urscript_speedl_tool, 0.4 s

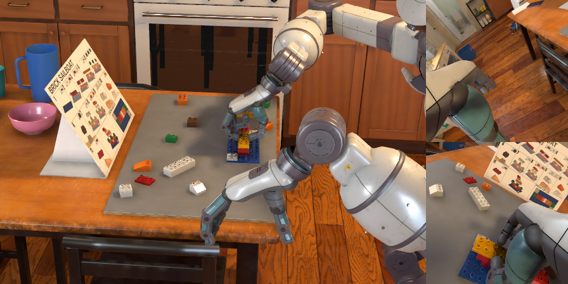R 99 910 1807, -1 100 -10, -100 0 8, 13, tips 24 34 133, 26 80 136, 9 56 80. L 75 739 1076, 0 100 0, 100 0 -6, 119, tips 21 13 152, 30 -130 154, 6 -130 154. Base. Camera 969, 0 45 89, 100 -1 0

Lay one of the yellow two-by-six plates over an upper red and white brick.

speedl(in_tool([0.000, -0.001, -0.004, 0.00, 0.00, -0.01]), a=5) # right
rq_move(224) # right
set_thumb([-0.002, -0.019, 0.006]) # right
set_index([-0.003, 0.017, 0.005]) # right
set_middle([0.000, 0.000, 0.003]) # right
speedl(in_tool([0.000, 0.000, 0.000, 0.00, 0.00, 0.00]), a=5) # left
rq_move(0) # left
set_thumb([0.000, 0.000, 0.000]) # left
set_index([0.000, 0.000, 0.000]) # left
set_middle([0.000, 0.000, 0.000]) # left
set_base([0.000, 0.000, 0.000])
